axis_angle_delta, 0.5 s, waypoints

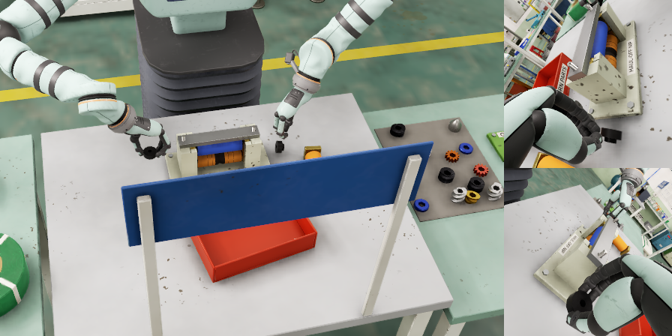R 451 -190 92, -1 0 -100, 6 100 0, 23, tips 13 21 104, 18 57 105, 3 56 105. L 420 130 69, 0 1 -100, -65 76 1, 0, tips 14 -34 101, 17 -44 102, 4 -47 103. Base. Camera 1574 -274 1263, -65 19 -74, 22 97 5

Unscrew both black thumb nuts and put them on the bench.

right position: 0.0 -0.5 -6.2; rotation: 0.00 -0.01 -1.00 15.2; gripper: 0.8; thumb: 0.1 1.7 -0.5; index: -0.1 -1.1 -0.3; middle: 0.1 -0.5 -0.2
left position: -0.2 0.8 -4.9; rotation: -0.04 0.02 -1.00 7.5; thumb: -0.1 0.4 0.4; index: 0.1 -0.3 0.4; middle: 0.0 0.1 0.2
base: 0.0 0.0 0.0
